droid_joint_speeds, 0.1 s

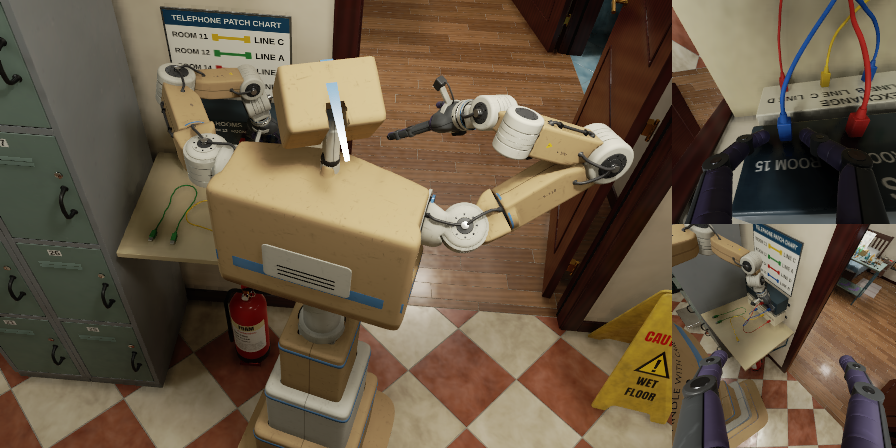R joints 127 49 -38 144 -78 33 -116, 248 -126 587, 48 64 -60, 84 -53 12, 126, tips 0 -74 146, 0 74 147. L joints 92 48 -105 97 -63 -20 56, 488 352 189, 39 6 -92, -16 99 -1, 35, tips 0 26 146, 0 -25 146. Torso joints 711. Base. Camera -798 -248 1383, 64 18 -74, 32 -95 4

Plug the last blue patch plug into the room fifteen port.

[0.00, 0.00, 0.00, 0.00, 0.00, 0.00, 0.00, 0.00, 0.000, 0.000, 0.000, 0.000, 0.000, 0.000, -0.01, -0.04, 0.02, 0.04, -0.10, -0.06, 0.27, 0.71, 0.000, 0.000, 0.000, 0.000, 0.000, 0.000, 0.000, 0.000, 0.000, 0.00]
